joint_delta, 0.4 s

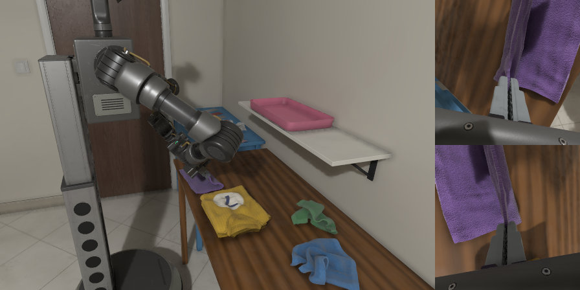R joints 57 31 -125 118 19 -66 8, 405 -102 88, 57 28 -77, 79 5 60, 3. L joints 59 26 -139 120 45 -75 0, 392 126 89, 60 -18 -78, -79 -4 -61, 3. Torso joints 859. Base. Camera 27 -1169 699, 35 86 -38, 93 -37 1

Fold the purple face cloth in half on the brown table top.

R448465418470827520248501 L364468524451895555095501 T501 B500500500
